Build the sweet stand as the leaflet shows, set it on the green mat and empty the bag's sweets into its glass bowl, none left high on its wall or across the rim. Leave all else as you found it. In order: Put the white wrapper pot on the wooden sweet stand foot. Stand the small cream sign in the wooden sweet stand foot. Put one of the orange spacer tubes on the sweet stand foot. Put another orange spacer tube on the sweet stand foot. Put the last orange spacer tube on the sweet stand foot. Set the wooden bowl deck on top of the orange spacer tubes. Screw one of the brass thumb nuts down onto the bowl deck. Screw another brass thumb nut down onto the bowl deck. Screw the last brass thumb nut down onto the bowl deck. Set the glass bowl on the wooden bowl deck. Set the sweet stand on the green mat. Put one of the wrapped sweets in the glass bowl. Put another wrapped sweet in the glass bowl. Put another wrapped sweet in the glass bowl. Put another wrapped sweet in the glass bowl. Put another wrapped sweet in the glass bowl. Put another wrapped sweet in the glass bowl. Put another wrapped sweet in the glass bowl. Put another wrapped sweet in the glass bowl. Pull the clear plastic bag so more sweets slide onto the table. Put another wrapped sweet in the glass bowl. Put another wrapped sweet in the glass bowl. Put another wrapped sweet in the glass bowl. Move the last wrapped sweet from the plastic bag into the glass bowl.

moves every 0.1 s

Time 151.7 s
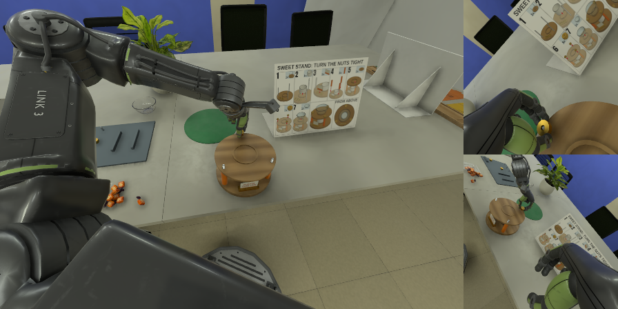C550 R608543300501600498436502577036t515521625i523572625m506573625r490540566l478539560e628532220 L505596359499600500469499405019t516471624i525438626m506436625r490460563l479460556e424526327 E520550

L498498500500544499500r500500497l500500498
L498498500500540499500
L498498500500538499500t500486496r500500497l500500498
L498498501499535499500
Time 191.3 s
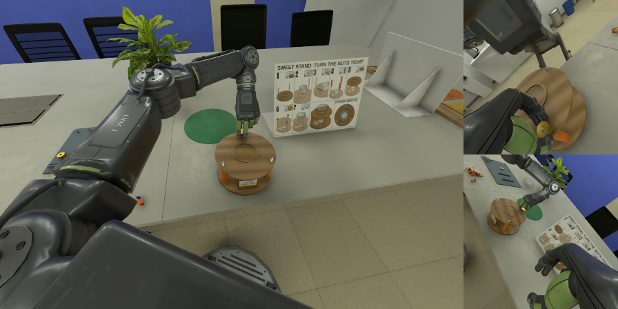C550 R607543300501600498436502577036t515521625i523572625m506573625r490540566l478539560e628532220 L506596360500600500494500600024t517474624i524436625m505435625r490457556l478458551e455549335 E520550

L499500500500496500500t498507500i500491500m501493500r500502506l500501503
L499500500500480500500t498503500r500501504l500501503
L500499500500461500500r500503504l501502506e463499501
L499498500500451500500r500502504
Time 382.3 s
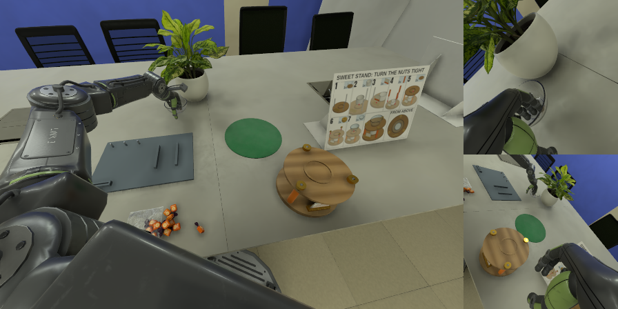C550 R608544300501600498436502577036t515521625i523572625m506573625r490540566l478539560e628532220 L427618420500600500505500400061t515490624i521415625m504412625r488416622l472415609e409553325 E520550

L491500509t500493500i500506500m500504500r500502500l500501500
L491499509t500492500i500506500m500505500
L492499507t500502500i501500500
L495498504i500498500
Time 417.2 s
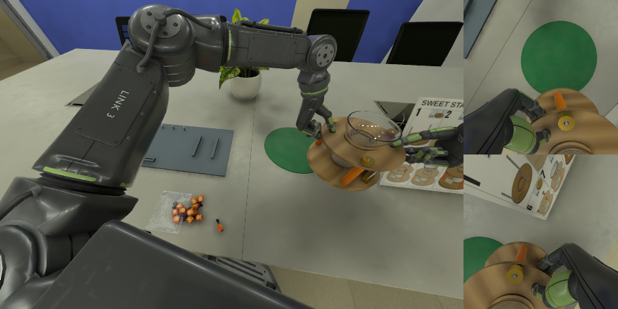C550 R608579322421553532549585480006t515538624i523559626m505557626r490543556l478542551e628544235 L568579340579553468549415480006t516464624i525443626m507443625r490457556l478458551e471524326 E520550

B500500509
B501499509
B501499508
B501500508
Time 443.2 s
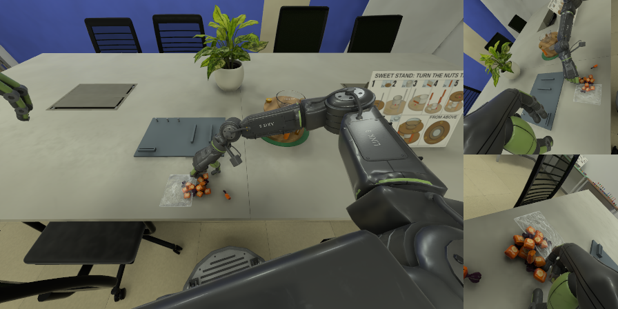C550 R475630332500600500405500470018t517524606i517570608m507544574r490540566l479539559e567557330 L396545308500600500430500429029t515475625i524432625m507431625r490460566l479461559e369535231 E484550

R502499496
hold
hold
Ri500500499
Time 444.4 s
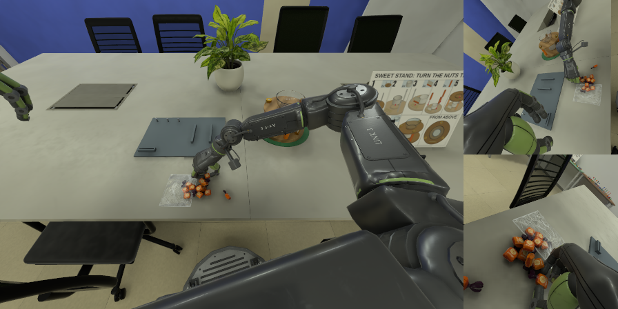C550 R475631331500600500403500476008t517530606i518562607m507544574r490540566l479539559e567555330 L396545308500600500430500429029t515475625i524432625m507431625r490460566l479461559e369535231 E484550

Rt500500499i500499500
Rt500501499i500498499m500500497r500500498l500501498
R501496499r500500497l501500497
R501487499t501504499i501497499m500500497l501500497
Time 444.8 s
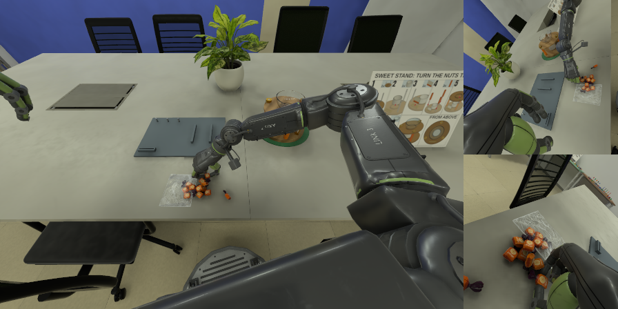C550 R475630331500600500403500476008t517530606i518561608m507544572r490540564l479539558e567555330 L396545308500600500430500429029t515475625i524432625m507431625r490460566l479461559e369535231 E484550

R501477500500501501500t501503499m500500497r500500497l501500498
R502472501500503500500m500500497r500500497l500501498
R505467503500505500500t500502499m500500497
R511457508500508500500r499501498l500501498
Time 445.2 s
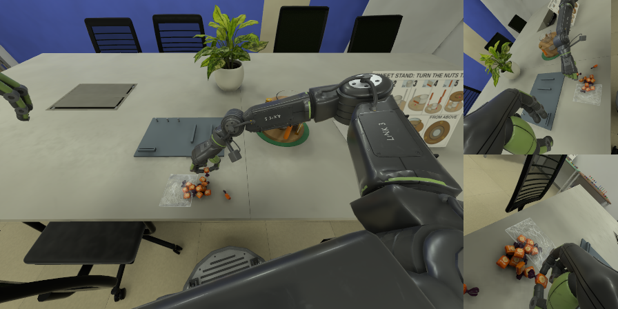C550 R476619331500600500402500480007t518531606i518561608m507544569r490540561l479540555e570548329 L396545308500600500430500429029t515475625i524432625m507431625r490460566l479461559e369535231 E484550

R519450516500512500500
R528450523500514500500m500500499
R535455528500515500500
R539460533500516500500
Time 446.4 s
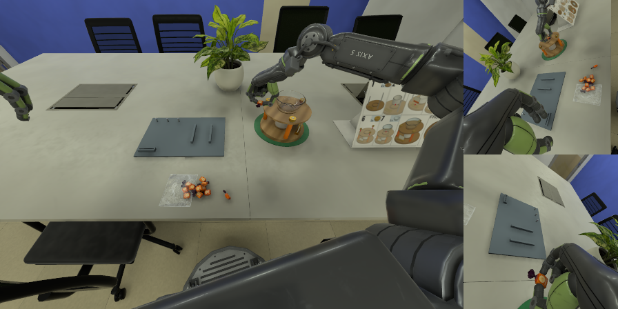C550 R526578375500600499414500551006t518531606i518561608m507544567r490541560l479541554e600534311 L396545309500600500430500429029t515475625i524432625m507431625r490460566l479461559e368535231 E484550

R550490541501517499500
R549493541501516500500
R547496539501515500500
R542500535500512499500
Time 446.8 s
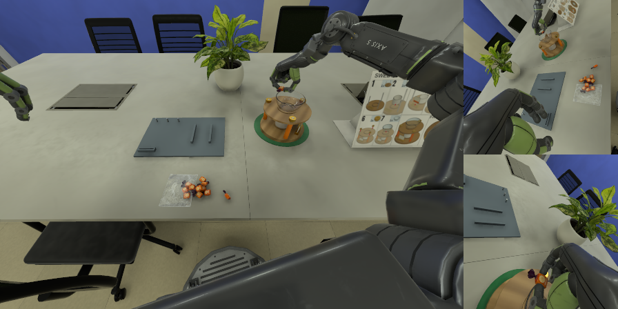C550 R547575393499600500429500571006t518531606i518561608m507544567r490541560l479541554e600536311 L396545308500600500430500429029t515475625i524432625m507431625r490460566l479461559e368535231 E484550

R534503529500510499500
R525508521501507499500
R515509512501504499500
R507505504501502499500
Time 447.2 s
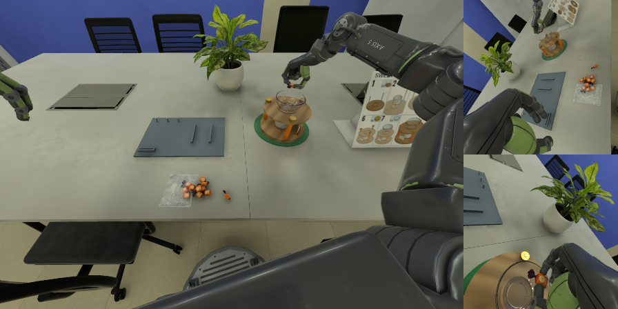C550 R558578403500600499438500578006t518531606i518561608m507544567r490541560l479541554e597537314 L396545308500600500430500429029t515475625i524432625m507431625r490460566l479461559e368535231 E484550

hold
hold
hold
R500499500
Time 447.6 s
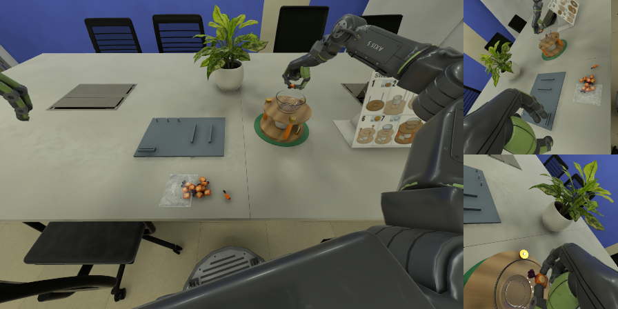C550 R559579403500600500438500579006t518531606i518561608m507544567r490541560l479541554e598538314 L396545308500600500430500429029t515475625i524432625m507431625r490460566l479461559e368535231 E484550

hold
R501506498
R503515496e505503497
R504521496
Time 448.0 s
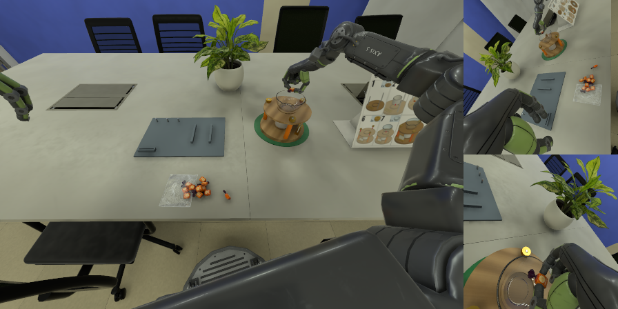C550 R560583402501600500438500579006t518531606i518561608m507544567r490541560l479541554e599539314 L396545308500600500430500429029t515475625i524432625m507431625r490460566l479461559e368535231 E484550

R502521497
R501520498
R500516499
R500509499
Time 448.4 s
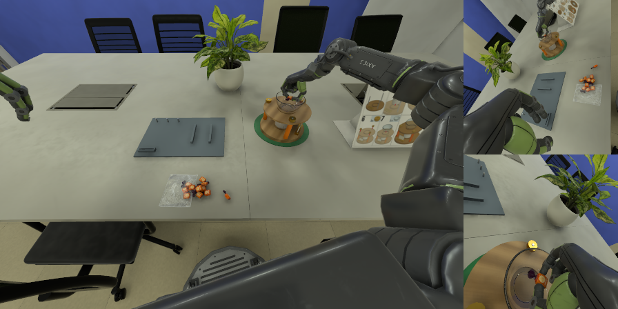C550 R560592402500600500438500579006t518531606i518561608m507544567r490541560l479541554e600542313 L396545308500600500430500429029t515475625i524432625m507431625r490460566l479461559e368535231 E484550

hold
hold
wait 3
R499498499
hold
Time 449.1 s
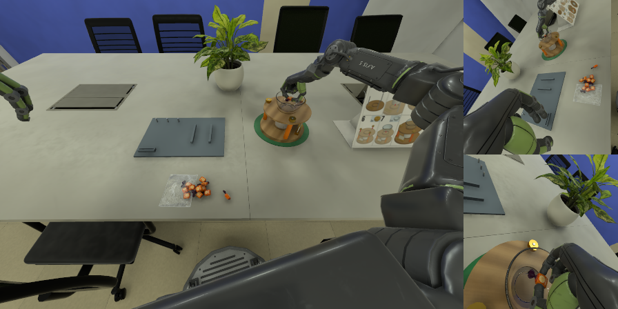C550 R560592402500600500438500579006t518531606i518561608m507544567r490541560l479541554e600542313 L396545308500600500430500429029t515475625i524432625m507431625r490460566l479461559e368535231 E484550

hold
hold
Rt500501500i500498499
Rt500501500i500499500
Rt500498500i500502500
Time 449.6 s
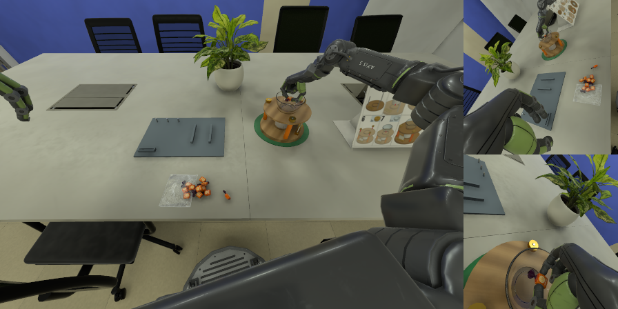C550 R560592402500600500438500579007t518531607i518562608m507544567r490541560l479541554e600542313 L396545308500600500430500429029t515475625i524432625m507431625r490460566l479461559e368535231 E484550

Rt500496501i500504500
Rt500495500i500505500
Rm500500501r500500501l500500501
Ri499503500m500500504r500500502l500499502
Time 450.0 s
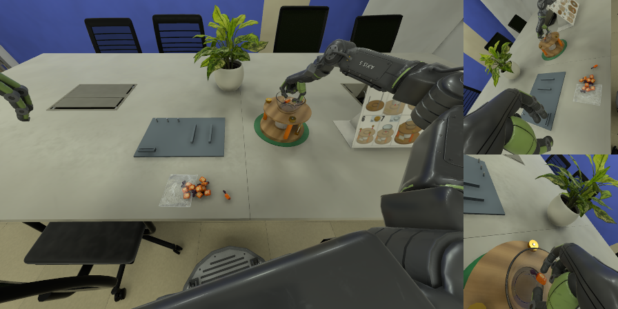C550 R560592402500600500438500579014t518526607i518567608m507544568r490541560l478541554e600542313 L396545308500600500430500429029t515475625i524432625m507431625r490460566l479461559e368535231 E484550

Rt499500499m500500505r500501503l500499504
R500495499m500500505r500501503
R500486499r500500502l501499503
R499477497m500500502r500500502l500500502
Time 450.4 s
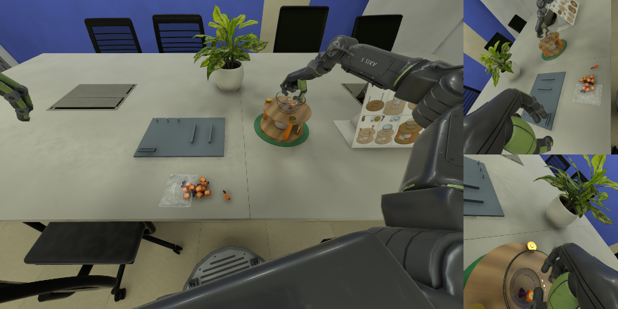C550 R560588402500600500438500579015t517526606i517568608m507544573r490541564l479539558e600541313 L396545308500600500430500429029t515475625i524432625m507431625r490460566l479461559e368535231 E484550

R497474494500498500500
R492476486500494500500r500500501l500500501
R481481472500489501500r500499501
R471488458500485501500
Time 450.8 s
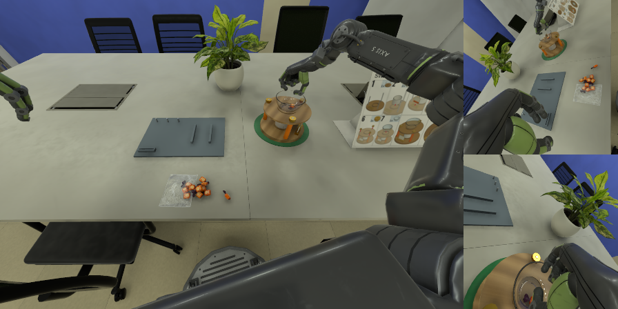C550 R554579393500600500430499571015t517526606i517568608m507544574r490541565l478539560e602538310 L396545308500600500430500429029t515475625i524432625m507431625r490460566l479461559e368535231 E484550

R466495449500481500500r500499501
R464500445499479500500
R463504444499477500500e510501489
R463507444499476501500
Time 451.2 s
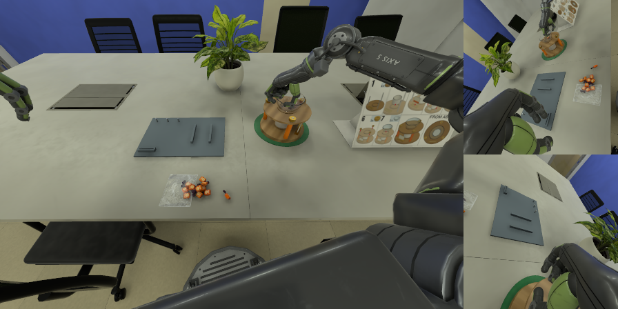C550 R540580373501600501413500549015t517526606i517568608m507544574r490540566l478539560e608538305 L396545309500600500430500429029t515475625i524432625m507431625r490460566l479461559e368535231 E484550

R463510445499475501500
R463513444499474501500
R463515445499474501500
R463517446499474501500
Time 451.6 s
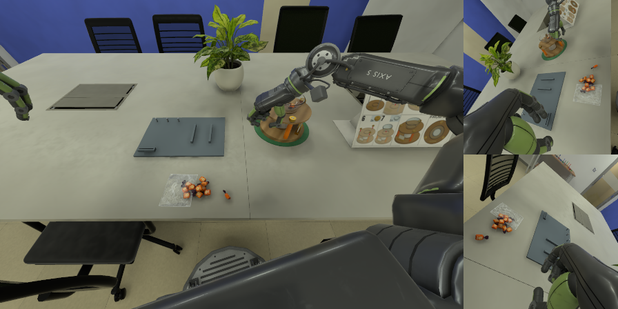C550 R523586347500600501400500509015t517526606i517568608m507544574r490540566l478539560e609540305 L396545309500600500430500429029t515475625i524432625m507431625r490460566l479461559e368535231 E484550

R464520446499474500500
R465522447500474500500e484499516
R466525448500475501500e479499519
R467530449499476501500
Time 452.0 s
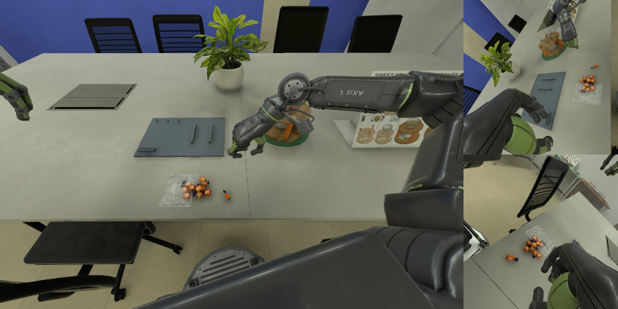C550 R508597325501600501404501472015t517526606i517568608m507544574r490540566l478539560e602540311 L396545309500600500430500429029t515475625i524432625m507431625r490460566l479461559e368535231 E484550

R469535452499477501500
R472538458499479501500
R479540467500483501500
R486538477500487501500
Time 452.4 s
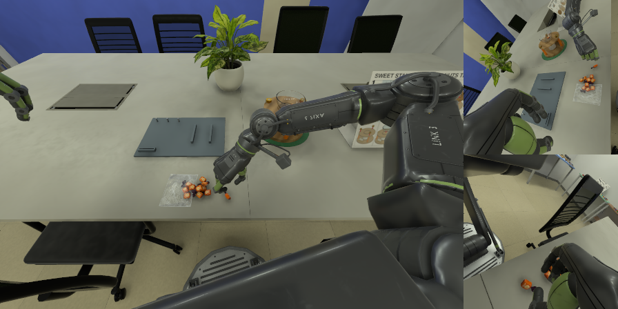C550 R497614309501600500416501445015t517526606i517568608m507544574r490540566l478539560e589545322 L396545309500600500430500429029t515475625i524432625m507431625r490460566l479461559e369535231 E484550

R493531487500490501500
R498522494500494501500
R501511498500497500500
R501502500
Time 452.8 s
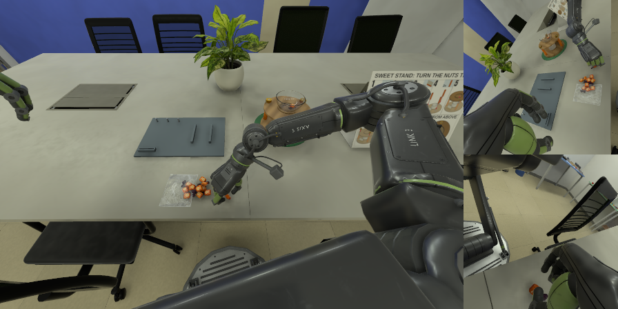C550 R496622307500600500421500439015t517526606i517568608m507544574r490540566l478539560e584551325 L396545309500600500430500429029t515475625i524432625m507431625r490460566l479461559e368535231 E484550

hold
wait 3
R502500500
hold
hold
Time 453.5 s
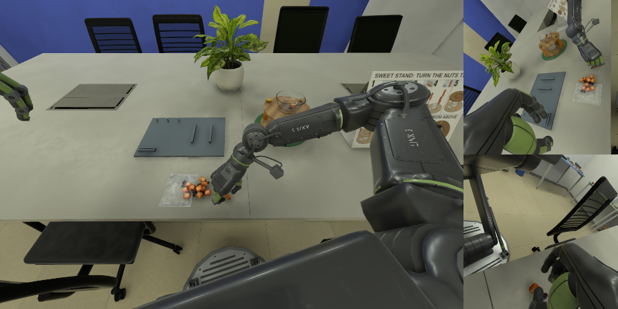C550 R496622307500600500421500439015t517526606i517568608m507544574r490540566l478539560e584551325 L396545309500600500430500429029t515475625i524432625m507431625r490460566l479461559e368535231 E484550

hold
R502503501500487501500t500499500
R504507503500475501500
R504510504500472500500
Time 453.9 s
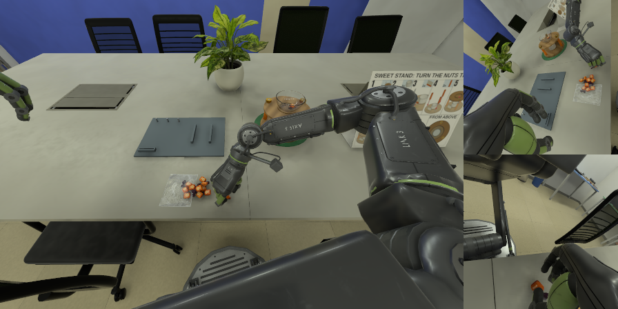C550 R497624308500600500437500422016t517525606i517568608m507544574r490540566l478539560e581554326 L396545309500600500430500429029t515475625i524432625m507431625r490460566l479461559e368535231 E484550

R503511503500475500500
R502514501500485500500
R502516500
R502510500
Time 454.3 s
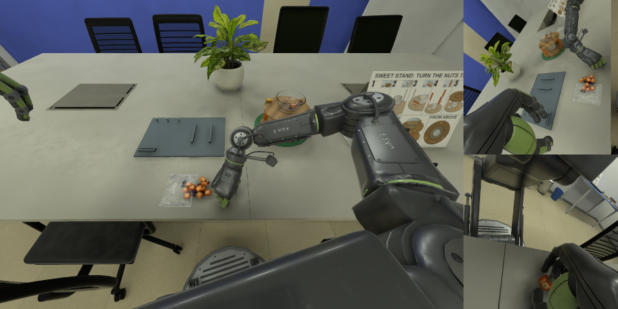C550 R497630309500600500452500412016t517525606i517568608m507544574r490540566l478539560e576558328 L396545308500600500430500429029t515475625i524432625m507431625r490460566l479461559e369535231 E484550

R502503499500500500500
R501500500
hold
Rt501505500i501494499
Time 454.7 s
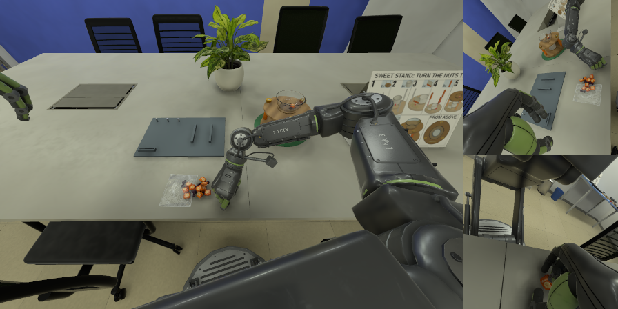C550 R497631309500600500453500412016t517525606i517568608m507544574r490540566l478539560e576559328 L396545309500600500430500429029t515475625i524432625m507431625r490460566l479461559e368535231 E484550

hold
Ri500495500
R501500499t500502500i500495500
Rt500501500i500495500
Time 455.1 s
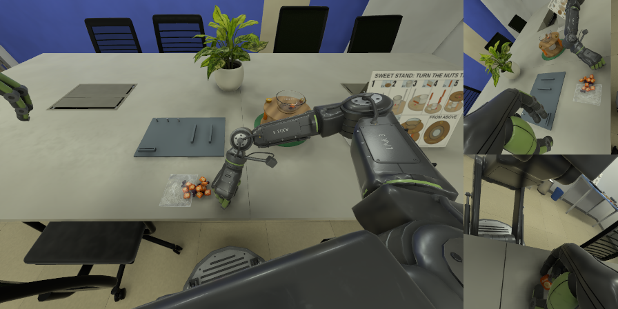C550 R497631309500600500453500412008t518530606i518562608m507544574r490540566l478539560e576559328 L396545309500600500430500429029t515475625i524432625m507431625r490460566l479461559e368535231 E484550

Rt500502500i501495500
R501500500t500503500i501495500
Rt500504500i500501500
Rt500504500
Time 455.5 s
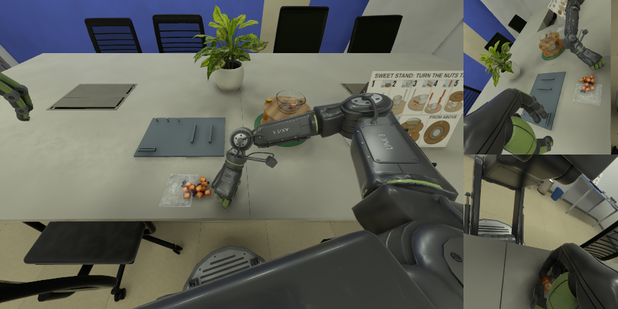C550 R497631309500600500452500412002t518534606i519558608m507544573r490540566l478539560e576559328 L396545309500600500430500429029t515475625i524432625m507431625r490460566l479461559e368535231 E484550

Rt500504500
Rt500503500
R501499499t500500499i500498499
Rt500501498i501495498m500500498r500500498l501500498
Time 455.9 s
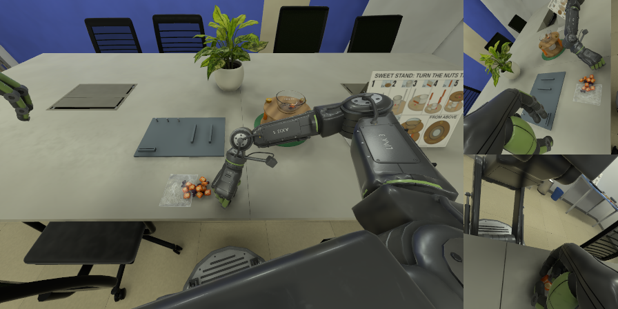C550 R497631309500600500452500412000t518536606i518559608m507544573r490540566l478539560e576559328 L396545309500600500430500429029t515475625i524432625m507431625r490460566l479461559e368535231 E484550

Rt500502498m500500497r500500497
Rt500501499i500497499l501500497
Ri500499500m500500497r500500497
Rm500500497l500500498
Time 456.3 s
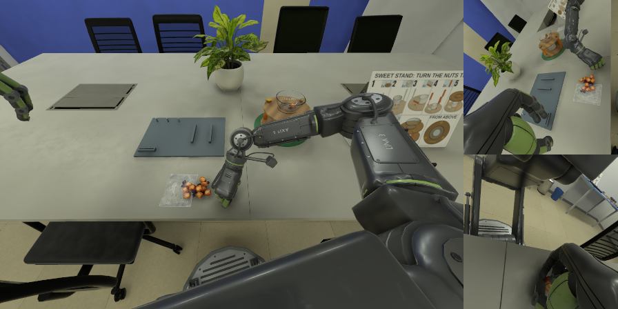C550 R497631309500600500452500412000t518537605i519555606m507544570r490540562l479539557e576559328 L396545309500600500430500429029t515475625i524432625m507431625r490460566l479461559e368535231 E484550

Rt500502502i500497502m499500504r500500503l500500503
Rt500495501i499506501m499499504r500501503l500500503
Rt499488501i498515501r500501503
Rm500500502r500500502
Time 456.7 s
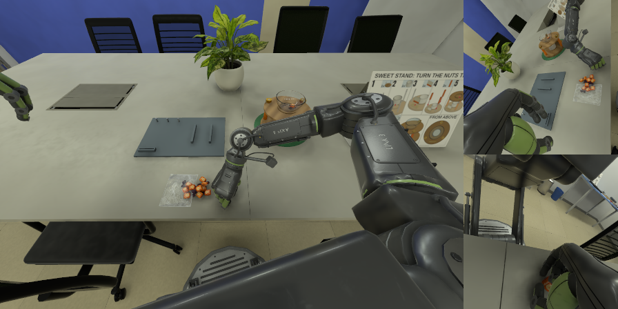C550 R497631309500600500452500412009t517530606i518564608m506543573r490541565l479539559e576559328 L396545309500600500430500429029t515475625i524432625m507431625r490460566l479461559e368535231 E484550

Rt500491501
Rt500497500m500501502
R501499500
hold
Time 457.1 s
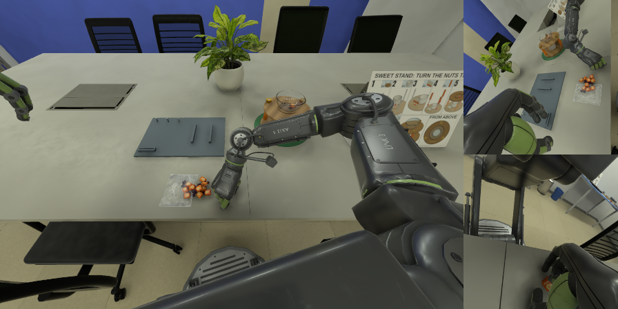C550 R497631309500600500453500412017t517525606i517569608m506544574r490540566l479539559e576559328 L396545309500600500430500429029t515475625i524432625m507431625r490460566l479461559e368535231 E484550

hold
R501498499
R501490499
R501481500
